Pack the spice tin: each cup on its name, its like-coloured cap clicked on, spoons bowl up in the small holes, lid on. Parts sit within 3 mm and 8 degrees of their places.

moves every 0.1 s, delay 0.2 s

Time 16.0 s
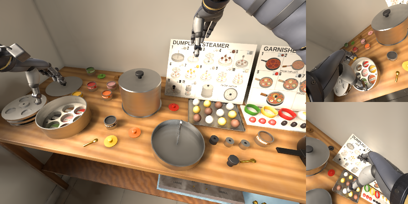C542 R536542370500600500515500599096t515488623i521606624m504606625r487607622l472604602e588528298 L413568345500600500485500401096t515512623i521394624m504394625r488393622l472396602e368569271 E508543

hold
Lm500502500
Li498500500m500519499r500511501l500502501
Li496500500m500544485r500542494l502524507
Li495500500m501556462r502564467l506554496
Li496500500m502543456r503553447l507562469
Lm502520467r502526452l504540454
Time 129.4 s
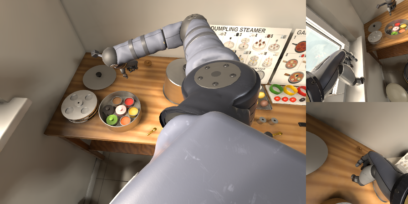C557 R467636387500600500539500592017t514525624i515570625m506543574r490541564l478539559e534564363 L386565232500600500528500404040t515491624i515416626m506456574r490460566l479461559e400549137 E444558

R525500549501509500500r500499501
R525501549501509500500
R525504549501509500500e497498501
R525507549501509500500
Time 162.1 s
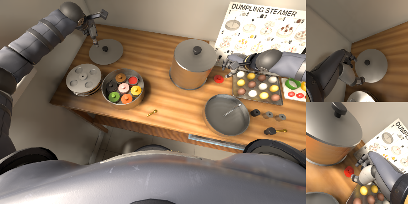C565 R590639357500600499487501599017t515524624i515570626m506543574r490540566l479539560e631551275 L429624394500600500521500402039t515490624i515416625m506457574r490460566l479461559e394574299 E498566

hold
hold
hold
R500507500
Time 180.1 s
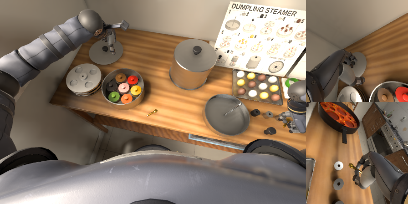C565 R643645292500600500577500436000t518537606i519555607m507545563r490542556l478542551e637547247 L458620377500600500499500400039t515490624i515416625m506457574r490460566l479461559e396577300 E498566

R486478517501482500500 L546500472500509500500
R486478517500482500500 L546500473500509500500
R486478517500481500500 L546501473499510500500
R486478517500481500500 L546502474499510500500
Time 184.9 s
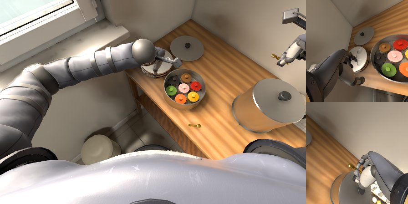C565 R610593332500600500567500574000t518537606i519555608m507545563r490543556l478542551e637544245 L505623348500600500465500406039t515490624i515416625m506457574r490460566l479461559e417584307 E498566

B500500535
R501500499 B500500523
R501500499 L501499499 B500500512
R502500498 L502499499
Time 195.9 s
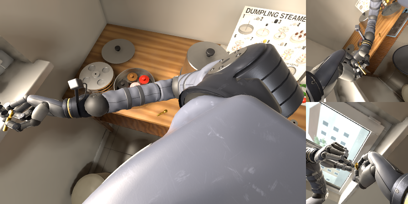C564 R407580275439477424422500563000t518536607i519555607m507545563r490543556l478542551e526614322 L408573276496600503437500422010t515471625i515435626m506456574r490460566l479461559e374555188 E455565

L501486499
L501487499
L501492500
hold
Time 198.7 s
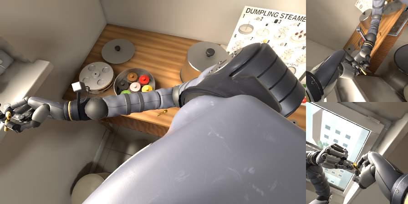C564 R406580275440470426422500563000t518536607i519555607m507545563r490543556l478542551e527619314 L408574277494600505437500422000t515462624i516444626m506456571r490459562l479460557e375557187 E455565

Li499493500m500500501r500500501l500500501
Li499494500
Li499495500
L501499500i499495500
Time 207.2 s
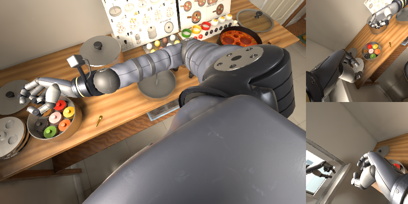C564 R415581286437507423423501564011t517528607i518566608m506544574r490540566l479539560e536592345 L381573243500600500517500401010t515471624i515436625m507456574r490460566l479461560e394541145 E455565

B487501440
B488501447
R499500499 B490501456
B492501464
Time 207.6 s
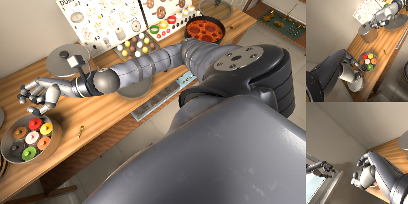C564 R415581286437507423423501564011t517528607i518566608m506544574r490540566l479539560e535593345 L381573243500600500517500401010t515471624i515436625m507456574r490460566l479461560e395541144 E455565

L499500499 B494501472
B496501480
L499500499 B498501490
R499500499 B495501495
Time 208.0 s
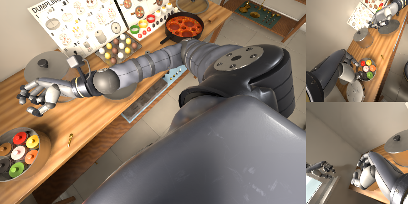C564 R415581286437507423423501564011t517528607i518566608m506544574r490540566l479539560e533593346 L381573243500600500517500401010t515471624i515436625m507456574r490460566l479461560e396541143 E455565

B484501494
B468501490
R505498497501500501500 B455501488
B449501486
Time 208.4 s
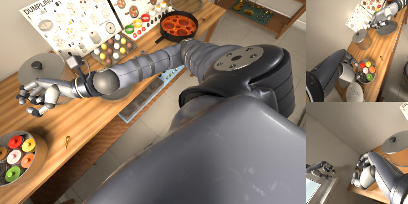C564 R415581285437507423423501564011t517528607i518566608m506544574r490540566l479539560e533593345 L381574243501600500517500401010t515471624i515436625m507456574r490460566l479461560e398540141 E455565

B450501486
B458501488
B473500492
B489500498
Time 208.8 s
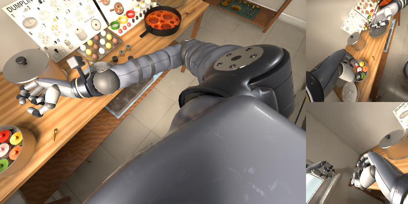C564 R415580286437507423423499564011t517528607i518566608m506544574r490540566l479539560e532593346 L381573243500600500517500401010t515471624i515436625m507456574r490460566l479461560e396540142 E455565

B499500504
B502500509
B501500516
B500500523
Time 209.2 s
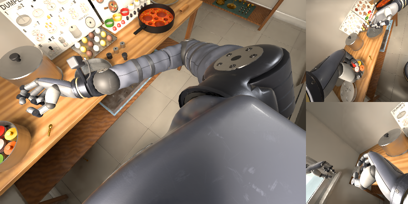C564 R415581286437507423423500564011t517528607i518566608m506544574r490540566l479539560e532593346 L381573243500600500517500401010t515471624i515436625m507456574r490460566l479461560e397540141 E455565

L502499496 B499500531
R500499498 B500500538
L499501500500499500500 B500500545
B500500551
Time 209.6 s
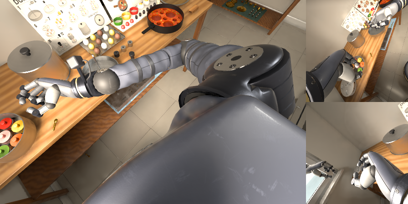C564 R415581286437507423423500564011t517528607i518566608m506544574r490540566l479539560e530593347 L381573243500600500517500401010t515471624i515436625m507456574r490460566l479461560e398540140 E455565

L500500500 B500500557
B500500562
R501500498 L501499498 B500500567
R500500499 B499500571
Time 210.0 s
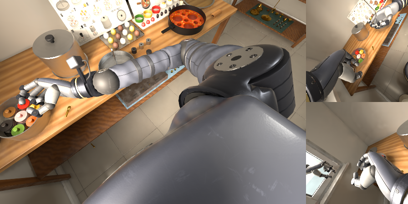C564 R415581285437507423423500564011t517528607i518566608m506544574r490540566l479539560e529593346 L381574243500600500517500402010t515471624i515436625m507456574r490460566l479461560e399540139 E455565

B499500575
B500500578
B500500580
R500500499 L500500499 B500500582
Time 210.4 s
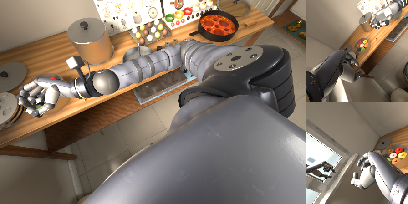C564 R415581285437507423423500564011t517528607i518566608m506544574r490540566l479539560e528593346 L381573243500600500517500402010t515471624i515436625m507456574r490460566l479461560e400540138 E455565

B500500584
B500500585
B499500585
B499500585
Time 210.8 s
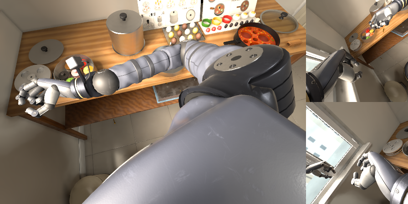C564 R415581285437507423423500564011t517528607i518566608m506544574r490540566l479539560e528593346 L381573242500600500517500402010t515471624i515436625m507456574r490460566l479461560e400540138 E455565

B500500584
B500500582
B500500579
B500500576
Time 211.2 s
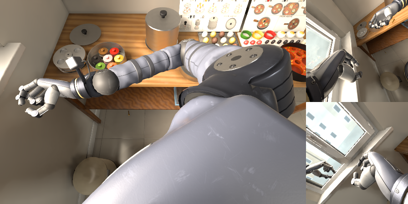C564 R415581285437507423423500564011t517528607i518566608m506544574r490540566l479539560e531593346 L381573242500600500517500402010t515471624i515436625m507456574r490460566l479461560e397540142 E455565

B500500572
B499500569
B499500564
B500500559
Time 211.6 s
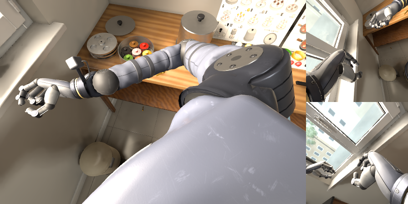C564 R415581285437507423423500564011t517528607i518566608m506544574r490540566l479539560e529593346 L381574242500600500517500402010t515471624i515436625m507456574r490460566l479461560e400540139 E455565

B500500553
L500500502 B500500548
R501500501 B500500541
B500500535
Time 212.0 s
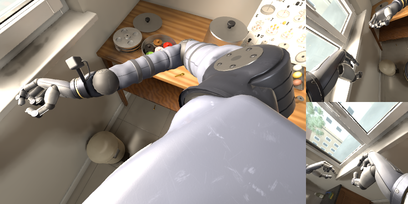C564 R415581285437507423423500564011t517528607i518566608m506544574r490540566l479539560e532593346 L381573242500600500517500402010t515471624i515436625m507456574r490460566l479461560e397540142 E455565

R501500501 B500500528
B500500521
L501500501 B500500513
R501500502 L501500502 B500500507
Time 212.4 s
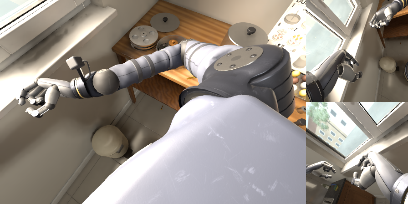C564 R415581285437507423423500564011t517528607i518566608m506544574r490540566l479539560e531593346 L381573243500600500517500402010t515471624i515436625m507456574r490460566l479461560e398540141 E455565

hold
hold
hold
hold
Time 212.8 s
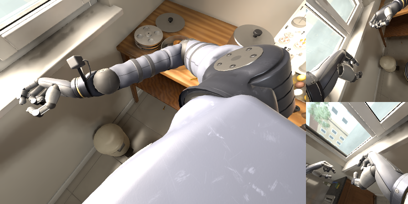C564 R415581286437507423423500564011t517528607i518566608m506544574r490540566l479539560e532593346 L381574243500600500517500402010t515471624i515436625m507456574r490460566l479461560e397540142 E455565

R500500500
R499500503501501500500
R497500509504503500500
R495500516507505499500e500500500
R493500523510508498500e501501499
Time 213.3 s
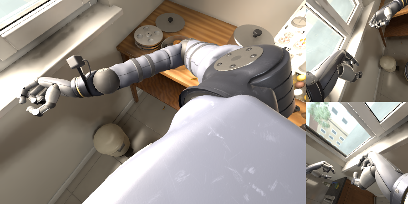C564 R414581287435509424424498565011t517528607i518566608m506544574r490540566l479539560e532593346 L381573243500600500517500402010t515471624i515436625m507456574r490460566l479461560e397540142 E455565

R492501530513510497500e500500500
R492502536516511495500e500499501
R494503542518512493500e501499501
R497504546520513491500e501498501
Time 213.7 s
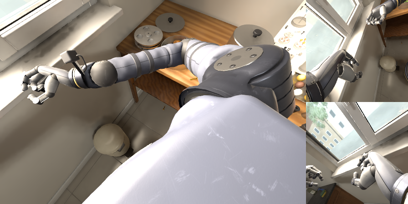C564 R411582300427526437433489573011t517528607i518566608m506544574r490540566l479539560e532592347 L381573243500600500517500402010t515471624i515436625m507456574r490460566l479461560e397540142 E455565

R501506549521512488500e501499501
R505506551522510485500e501499501
R510507550522508482500e501498501
R516507548521506480500e501498501
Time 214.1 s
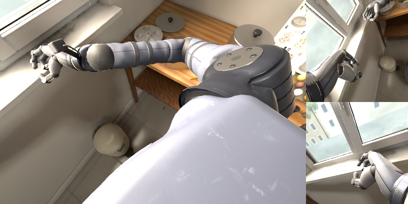C564 R411585322425555462443476578011t517528607i518566608m506544574r490540566l479539560e533591347 L381573243500600500517500402010t515471624i515436625m507456574r490460566l479461560e397540142 E455565

R521508544519503478500e501498501
R526507539517500477500e501498501
R529506534515497476500e501499501
R531505529513494476500e501498502
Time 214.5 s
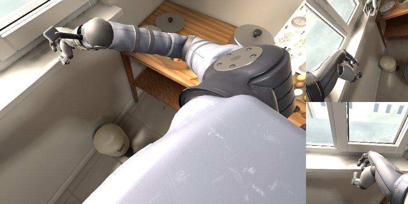C564 R421590342446583485438473574011t517528607i518566608m506544574r490540566l479539560e534591348 L381574243500600500517500402010t515471624i515436625m507456574r490460566l479461560e397540142 E455565

R531504524511491478500e501498502
R531502519509490480500e502498501
R530501514507490482500e501498501
R526499511505490485500e500498501
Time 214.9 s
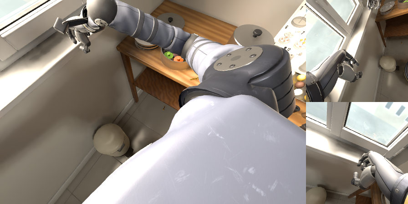C564 R435592353477597496423485562011t517528607i518566608m506544574r490540566l479539560e535590348 L381573243500600500517500402010t515471624i515436625m507456574r490460566l479461560e397540142 E455565

R522499508503490487500e500499501
R518499505502492490500e500499501
R513499503502494493500e500499501
R507499502501496496500e500499501
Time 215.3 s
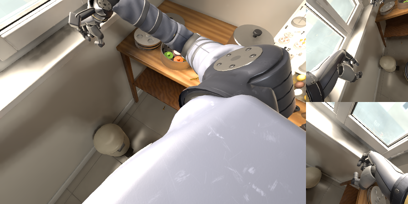C564 R446592357496600499414497550011t517528607i518566608m506544574r490540566l479539560e535590348 L381574243500600500517500402010t515471624i515436625m507456574r490460566l479461560e397540142 E455565

Re500499500
hold
R500500500
hold
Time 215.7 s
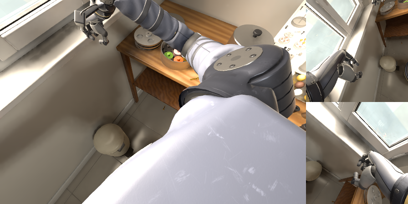C564 R448592358500600500412500547011t517528607i518566608m506544574r490540566l479539560e535589349 L381574243500600500517500402010t515471624i515436625m507456574r490460566l479461560e397540142 E455565

hold
Re492511493
Re482521485
Re477524480
Re476523479
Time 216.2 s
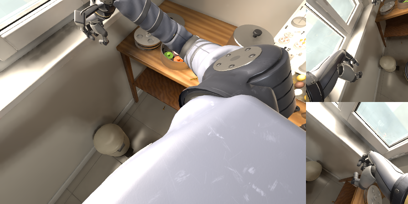C564 R448592358500600500412500547011t517528607i518566608m506544574r490540566l479539560e534591347 L381574243500600500517500402010t515471624i515436625m507456574r490460566l479461560e397540142 E455565

Re475521478
Re474518477
Re481512483
hold
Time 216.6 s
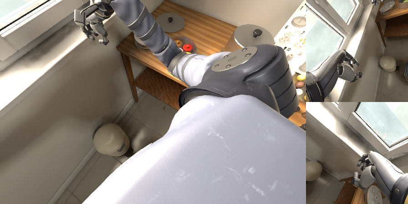C564 R448592358500600499412500547011t517528607i518566608m506544574r490540566l479539560e521603336 L381573243500600500517500402010t515471624i515436625m507456574r490460566l479461560e397540142 E455565

hold
hold
R501501500
R500503500 L500502500
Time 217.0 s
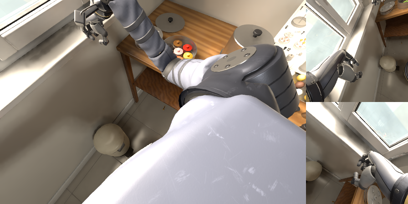C564 R448592358500600500412500547011t517528607i518566608m506544574r490540566l479539560e519604334 L381573243500600500517500402010t515471624i515436625m507456574r490460566l479461560e397540142 E455565

R500505500e499506500 L500506500e500506500
R500509500e498510500 L500509500e500511500
R500512500e499513501 L500512500e500514500
R500515500e500515501 L500515500e500515500
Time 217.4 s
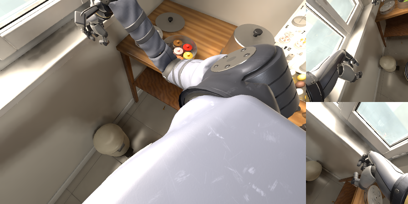C564 R448592358500600500412500547011t517528607i518566608m506544574r490540566l479539560e519604334 L381574243500600500517500402010t515471624i515436625m507456574r490460566l479461560e397540142 E455565

R500518500e500518500 L500518500e500519500
R500521500e500520499 L500521500e500520500
R500524500e501522498 L500524500e501520499
R500525500e502523498 L501526500e501520499
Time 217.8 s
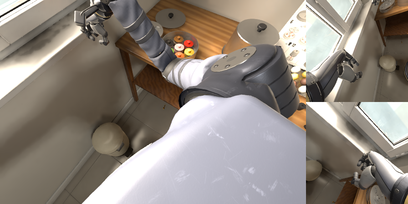C564 R448592358500600500412500547011t517528607i518566608m506544574r490540566l479539560e519604334 L381574243500600500517500402010t515471624i515436625m507456574r490460566l479461560e397540142 E455565

R500523500e502522499 L500523500e501520499
R500520500e500520500 L500520500e500520500
R500519500e500520501 L500519500e500520500
R500521500e500521500 L500521500e500521500
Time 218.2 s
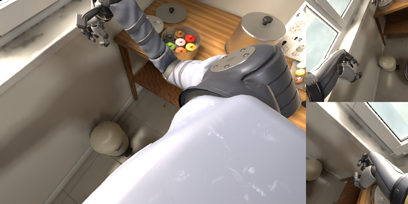C564 R448593358500600500412500547011t517528607i518566608m506544574r490540566l479539560e520604333 L381575243500600500517500402010t515471624i515436625m507456574r490460566l479461560e397539142 E455565

R501520500e500521500 L500520500e500521500
R500520500e500520500 L500519500e500521500
R500519500e499519501 L501519500e500520500
R500521500e500521500 L501520500e500521500
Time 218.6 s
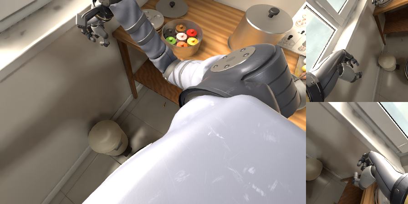C564 R448593358500600500412500547011t517528607i518566608m506544574r490540566l479539560e520605333 L381575243500600500517500402010t515471624i515436625m507456574r490460566l479461560e397540142 E455565

R500521500e500521500 L500522500e500521500
R500521500e500521500 L500521500e500521500
R500520500e499520500 L500520500e500521500
R501519500e499520500 L500519500e500521500
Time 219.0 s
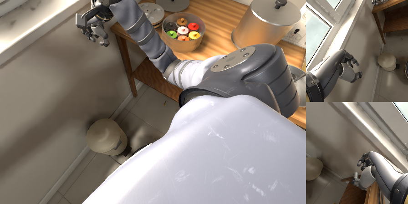C564 R448593358500600500412500547011t517528607i518566608m506544574r490540566l479539560e520605333 L381575243500600500517500402010t515471624i515436625m507456574r490460566l479461560e397540142 E455565

R501521500e500521500 L500521500e500520500
R500521500e500521500 L500522500e500521500
R500520500e500520501 L500520500e500521500
R500521500e500521500 L500521500e500521500
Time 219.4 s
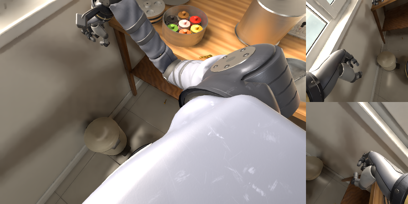C564 R448593358500600500412500547011t517528607i518566608m506544574r490540566l479539560e520604333 L381575243500600500517500402010t515471624i515436625m507456574r490460566l479461560e397539142 E455565

R500522500e500521500 L501522500e500522500
R500521500e500521500 L501520500e500521500
R500519500e499520501 L500519500e500521500
R500521500e500521500 L500521500e500521500
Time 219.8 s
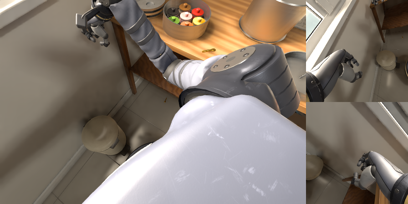C564 R448593358500600500412500547011t517528607i518566608m506544574r490540566l479539560e520605333 L381575243500600500517500402010t515471624i515436625m507456574r490460566l479461560e397540142 E455565

R500521500e500521500 L500521500e500521500
R500521500e500521500 L500521500e500521500
R500521500e500521500 L500522500e500521500
R500521500e500521500 L500521500e500521500
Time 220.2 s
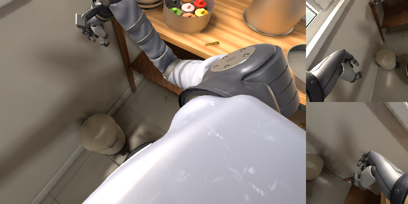C564 R448593358500600500412500547011t517528607i518566608m506544574r490540566l479539560e520605334 L381575243500600500517500402010t515471624i515436625m507456574r490460566l479461560e397540142 E455565

R501521500e500521500 L500520500e500521500
R501520500e500521500 L500520500e500521500
R500520500e500520500 L501520500e500521500
R500520500e500520500 L500520500e500520500
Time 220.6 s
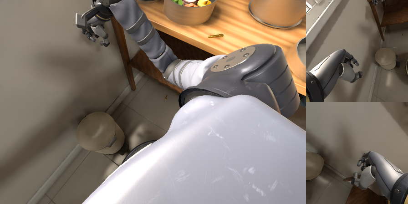C564 R448593358500600500412500547011t517528607i518566608m506544574r490540566l479539560e520604334 L381575243500600500517500402010t515471624i515436625m507456574r490460566l479461560e397539142 E455565

R500521500e500521500 L500521500e500520500
R500521500e500521500 L500521500e500521500
R500520500e499520500 L500520500e500521500
R500520500e500520500 L500520500e500521500
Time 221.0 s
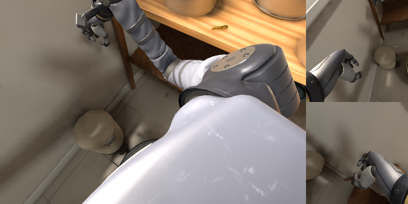C564 R448593358500600500412500547011t517528607i518566608m506544574r490540566l479539560e520605333 L381575243500600500517500402010t515471624i515436625m507456574r490460566l479461560e397540142 E455565

R500520500e500520500 L500520500e500520500
R500520500e500520500 L501519500e500520500
R500519500e499520501 L501519500e500520500
R500517500e498519502 L500518500e500522500
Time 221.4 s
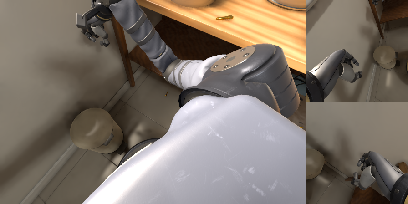C564 R448593358500600500412500547011t517528607i518566608m506544574r490540566l479539560e520605333 L381575243500600500517500402010t515471624i515436625m507456574r490460566l479461560e397540142 E455565

R500514500e497517502 L500515499e499522501
R500511500e498513501 L500511500e499516501
R500508500e499509500 L500508500e500509500
R501505500e500505500 L500505500e500504500
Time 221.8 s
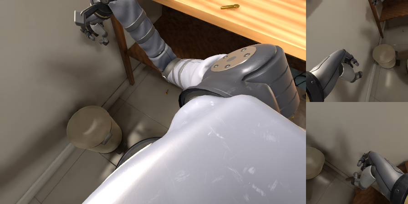C564 R448591358500600500412500547011t517528607i518566608m506544574r490540566l479539560e519604334 L381573243500600500517500402010t515471624i515436625m507456574r490460566l479461560e397540142 E455565

hold
hold
hold
hold
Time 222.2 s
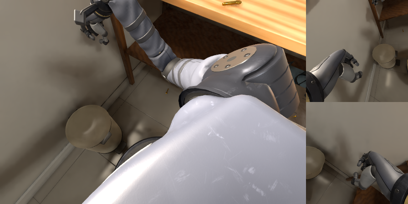C564 R448591358500600500412500547011t517528607i518566608m506544574r490540566l479539560e519604334 L381573243500600500517500402010t515471624i515436625m507456574r490460566l479461560e397540142 E455565

R500501500 L500501500
R500503500 L500503500
R500506500e500506500 L500506500e500506500
R500510500e500510501 L500509500e500511500
R500513500e499513501 L500512500e500514500
R500515500e499515500 L500515500e500516500
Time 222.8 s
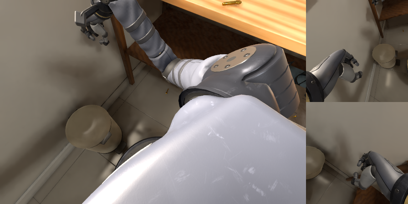C564 R448592358500600500412500547011t517528607i518566608m506544574r490540566l479539560e519605334 L381574243500600500517500402010t515471624i515436625m507456574r490460566l479461560e397541142 E455565

R500518500e499518500 L501518500e500519500
R500521500e500521500 L500521500e500521500
R500524500e501523499 L500524500e500522500
R500527500e503524498 L500527500e501521499
